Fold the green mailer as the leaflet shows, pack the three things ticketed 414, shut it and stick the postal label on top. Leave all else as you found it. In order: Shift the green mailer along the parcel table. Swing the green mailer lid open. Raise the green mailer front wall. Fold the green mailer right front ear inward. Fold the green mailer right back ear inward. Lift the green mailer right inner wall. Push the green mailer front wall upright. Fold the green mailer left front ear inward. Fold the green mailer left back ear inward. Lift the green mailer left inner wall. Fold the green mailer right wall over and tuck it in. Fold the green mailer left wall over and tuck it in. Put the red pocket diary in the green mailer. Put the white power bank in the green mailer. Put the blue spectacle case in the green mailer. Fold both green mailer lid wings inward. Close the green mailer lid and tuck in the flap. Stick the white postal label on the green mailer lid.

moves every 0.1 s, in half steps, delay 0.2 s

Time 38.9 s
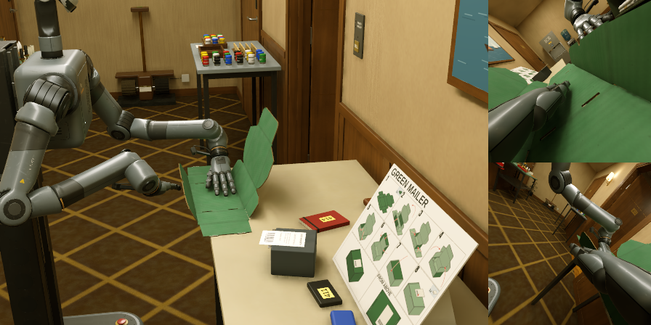C521 R431704669505598519522481596028t558603574i533643597m506653601r478644597e350665593 L476716719505597475485525596029t558397574i533357596m506346600r478356598e387666768

Li499504505r501504504
Lr500502502
R505500479 Li499505505m500514513
R508498439496498501500
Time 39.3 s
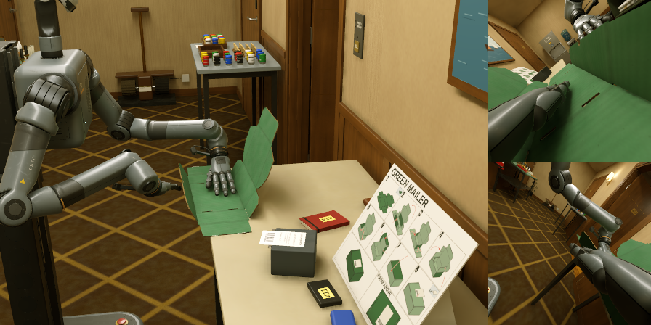C521 R432705669505598519522481596028t558603574i533643597m506653601r478644597e350665593 L476716719505597475485525596029t558397574i533357597m506346601r478357598e387666768

R509498412493498502500 L496520507i499505504r500502502
R507496403492498504500e489470463 L496518507513500504500
R507496403492496504500e489472469
R509498404491496501500 L496518507r500501501
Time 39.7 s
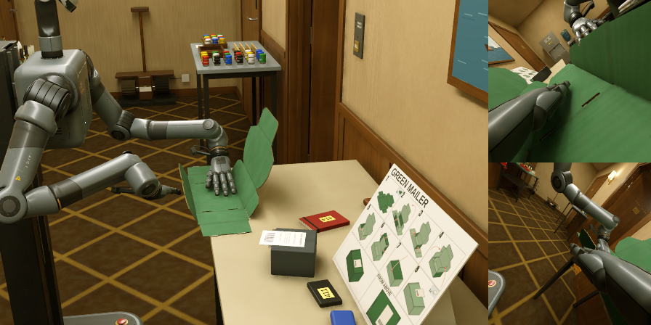C521 R432704658504599516521483596028t558603574i533643597m506653601r478644597e349661587 L476716719505597475485525596028t558397574i533358597m506347601r478356598e387666768

R515500412491498503500 L496518507m500514513
R526502422488500504500 Li499504505
R550502447486502504500 L496518507
R577504479484500503500 Lm500514514
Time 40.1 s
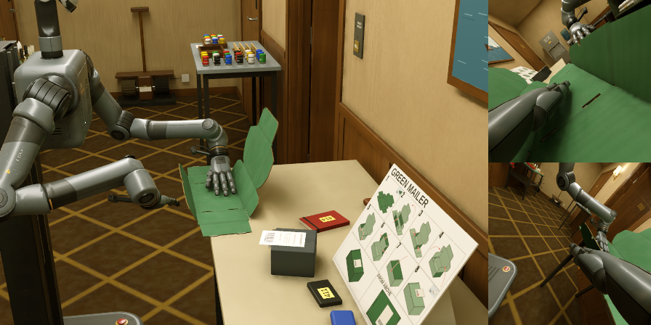C521 R434704637502599511519489598028t558603574i533643597m506653601r478644597e348655581 L476715719505597476485525596028t558397574i533358597m506347601r478357598e387666768

R592502508487494502500
R593496519491484501500 Lr500500501
R588492526494474500500e618514513 Lr501500500
R586488533496468499500 Li499504504m500514513
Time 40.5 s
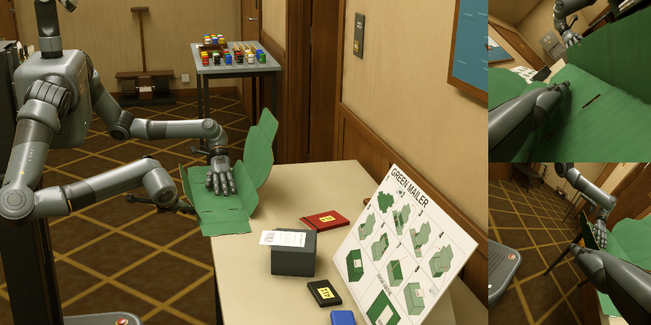C521 R448704631500600501518499598028t558603574i533643597m506653601r478644597e364656577 L476715719505597476485524596028t558397574i533358597m506347601r478357598e387666768

R582484538498464499500
R581480542496464501500 Li500503503r500499499
R571484552496466501500m500502498 Lr500499498
R556490565493470502500 Lr500499498
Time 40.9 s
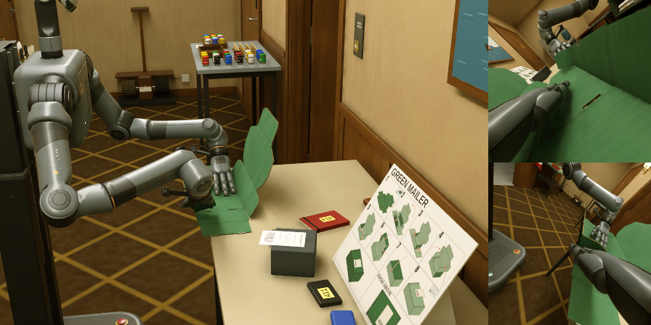C521 R466702637500600498495502600028t558603574i533643597m506651603r478644597e389658581 L476715719505597476485524596027t558397574i533359598m506347602r478357599e387666768

R534498573492470506500m500502498 Lr500499498
R512504572489472509500
R492508563489472509500i500501499 Lr500499497
R473508548489468507500m500499501 Lr500499497
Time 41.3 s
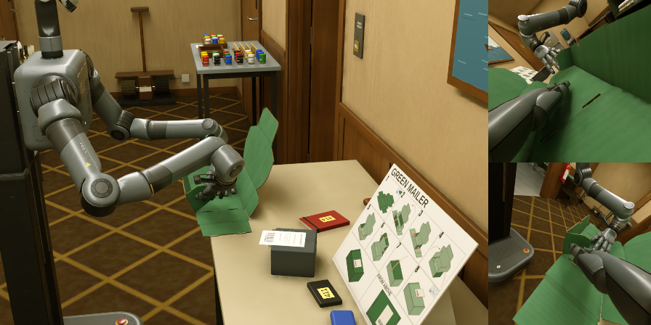C521 R478699650499600493470507595028t558603574i533643597m506653601r478644597e411655591 L476715719505597476485525596028t558397574i533358597m506347601r478357599e386666768

R482504521 Lr500499496
R510500489501510498500i500500499 Li500502503r500498495
R529496463508530496500 Lr500497494
R525496451510534495500 Lr500499500
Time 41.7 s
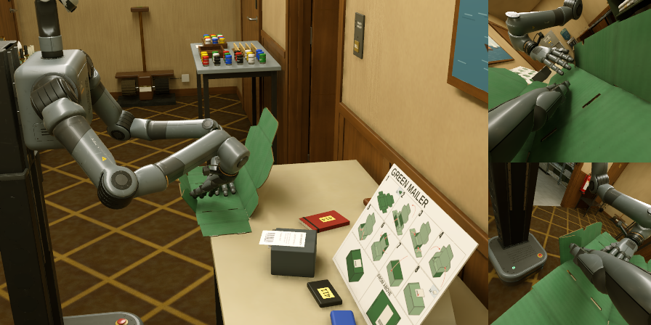C521 R474700659496599485452512587029t558603574i533643596m506653602r478644597e418654598 L476715719505597476485525596028t558397574i533358597m506347601r478356597e386666768

R506496439510534495500i500501498 Li500502502m500515514r500502504
R485496425510536497500i500503496 Lr500502504
R482498416511536499500
R492502413509534503500i500503496 Li500503503
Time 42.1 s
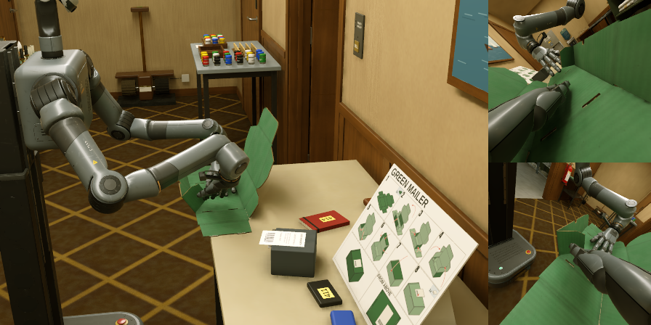C521 R478699650497600492474507596027t558603574i533641599m506653602r478644597e411655591 L476716719505597476485524596029t558397574i533357597m506346600r478354595e387666768

R512506420506534506500 Lm500516515
R538510431506532508500
R560514440508532509500
R575518445508532509500
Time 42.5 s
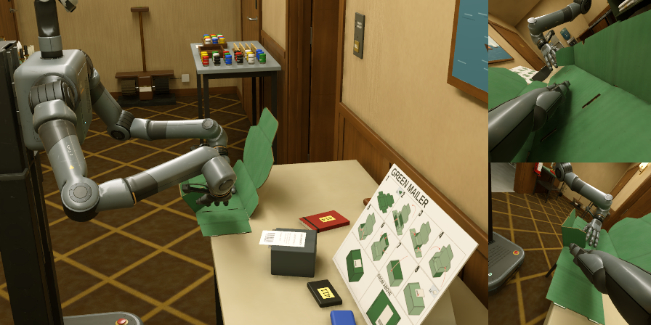C521 R476699632494600500500500600027t558603574i533641599m506653602r478644597e399655582 L475715719505597476485524596028t558397574i533358597m506347601r478355597e387666768

R563516462506524508500
R533508484
Lm500516515
hold
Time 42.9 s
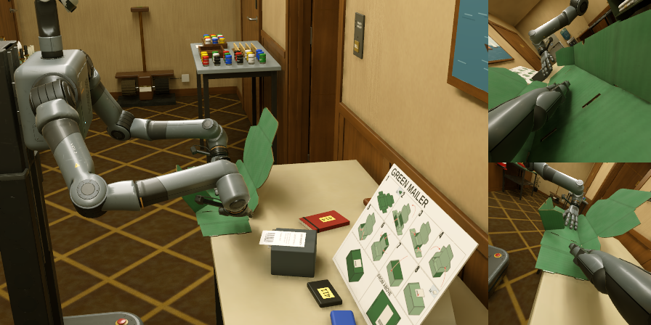C521 R489702621488599508522495597027t558603574i533641599m506653602r478644597e406653584 L476715719505597476485524596028t558397574i533358596m506347601r478355597e387666768

hold
R541508510500506500500
R580516519502510501500
R592518529503508499500 Lm500516515
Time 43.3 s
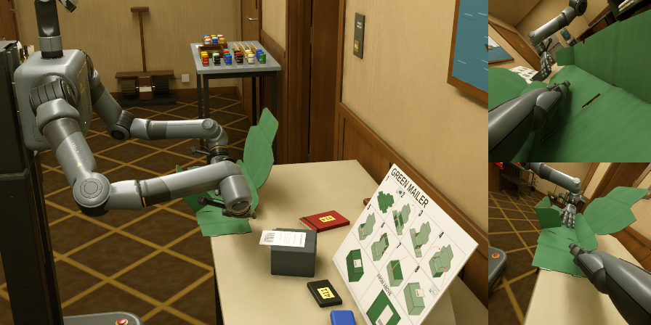C521 R490702620488599508523495597027t558603574i533641599m506653602r478644597e406653585 L476715719505597476485524596028t558397574i533357596m506347601r478355597e387666768

R580518538503506499500
R547514560504496499500 Lm500517516
R508510577505486497500 Li500502503
R461500552498478499500
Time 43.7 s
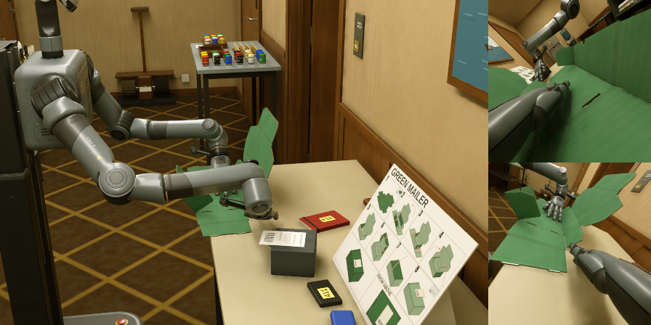C521 R507706626488599511528493596027t558603574i533641599m506653602r478644597e422650596 L476715719505597476485524596028t558397574i533357596m506347601r478355597e387666768

R428488520489476501500
R417480514485478499500i500502497 Lr500501501
R419478534485484499500 Lm500518516r500501500
R431480555491504501500i500502496 Li499503503m500518516
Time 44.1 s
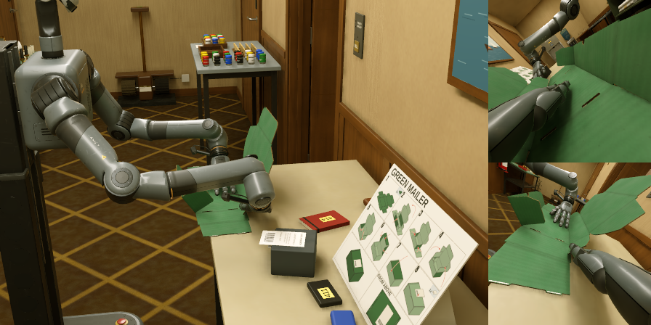C521 R501705636487599507515495599027t558603574i533641599m506653602r478644597e420652597 L476716719505597476485525596029t558397574i533357596m506346601r478355597e387666768

R445484564496524501500i500503495
R451488564496534499500
R457490559497536497500i500500499 Li500501501
R460492556496536494500m500502498
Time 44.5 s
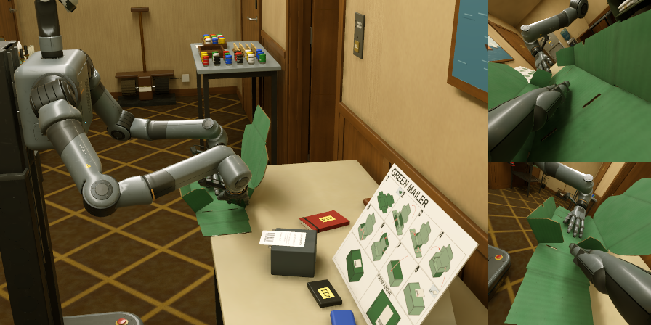C521 R486701645488599500518503598027t558603574i533640600m506652603r478644597e407658591 L476715719505597476485525596028t558397574i533358597m506347602r478356597e387666768

R467492554494536494500e455530514 Lm500517515
R481496551494536494500i501504495m500502498
R497502547493534496500m500502497
R509506547491534495500m500502497 Li500501501
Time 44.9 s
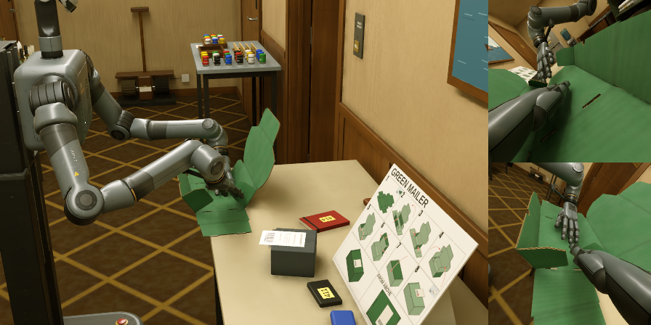C521 R477699657492600499544505590026t558603574i533638602m506653602r478644597e396664592 L476715719505597476485525596028t558397574i533358597m506347601r478356597e387666768

R514506541491530497500m500502497
R506502508498508499500m500499500
R494500473505482504500
R493500453507468504500
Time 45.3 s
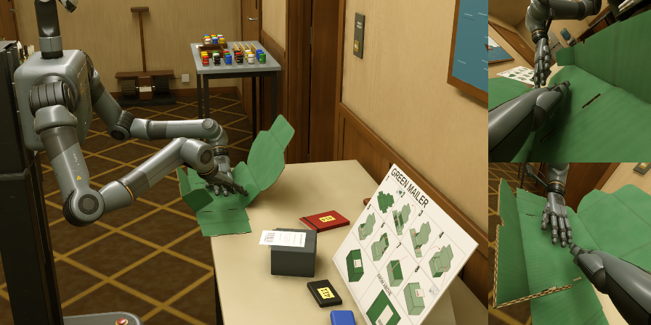C521 R477699667494600495565508575028t558603574i533640600m506655599r478644597e395668599 L476715719505597476485524596028t558397574i533357597m506347601r478356597e387666768

R498500451509466505500m500499501
R509504448511466506500m500498503
R519506445511468506500
R526508441511468506500m500500501 Lm500518516
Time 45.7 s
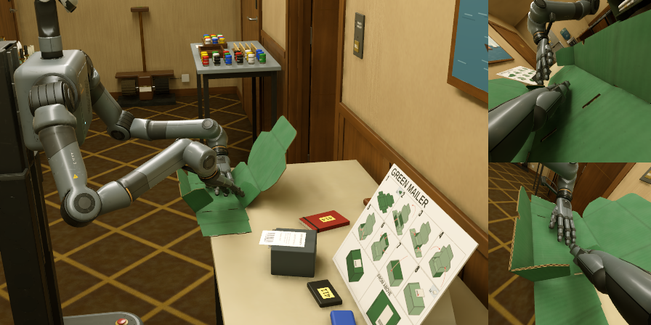C521 R476699659493600498550505586027t558603574i533640600m506653600r478644597e395665592 L476715719505597476485524596028t558397574i533357596m506347601r478356597e387666768

R527512438511470506500
R517514430515480499500m500501499
R504516421520492492500
R486518415519502487500
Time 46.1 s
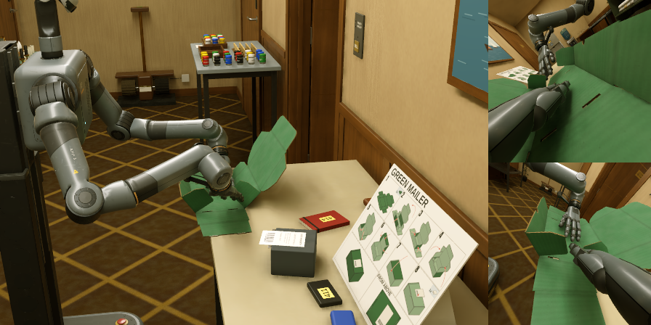C521 R480700647489599504528499596027t558603574i533640600m506653602r478644597e400660588 L476715719505597476485524596028t558397574i533357596m506347601r478356597e387666768

R478518415520508484500 Lm500518517
R467520417519512481500e416510486
R464520426517514480500
R476514454508510488500 Lm500518516
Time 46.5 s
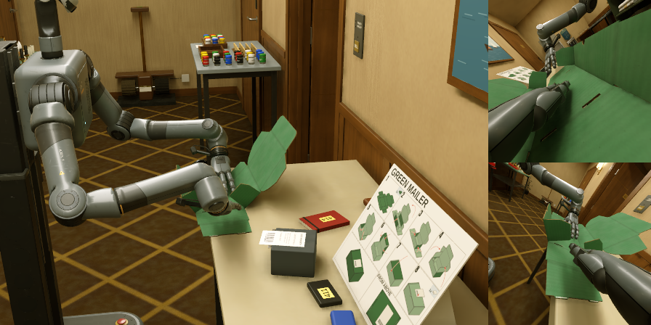C521 R478704629498598519526482595027t558603574i533640600m506653601r478644597e389659582 L476715719505597476485524596028t558397574i533357596m506347601r478356597e387666768

hold
R504502501500500500500
hold
Lm500518516
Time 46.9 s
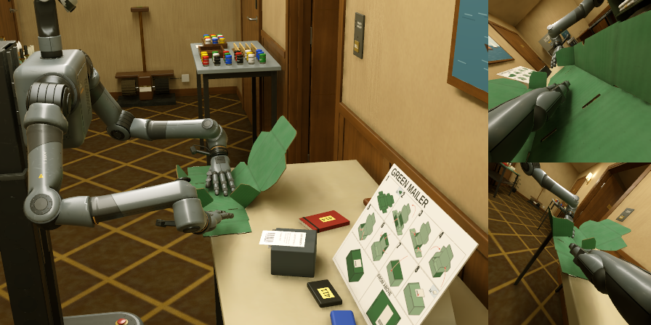C521 R473706619509596526530472591027t558603574i533640600m506653601r478644597e377661582 L475715719505597476485524596028t558397574i533358597m506347602r478356597e387666768

R496502501
R465514499504508499500
R429526497510518497500 L496518507
R408532496512522496500
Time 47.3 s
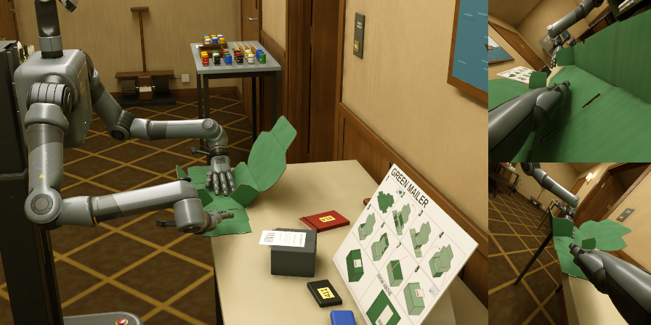C521 R473706619509596527530472591027t558603574i533640600m506653601r478644597e377661582 L476715719505597476485524596028t558397574i533357596m506347601r478356597e387666768

R409532495511520493500
R411532495511520493500
R417536495512520496500 Lm500519516
R439552500510518497500
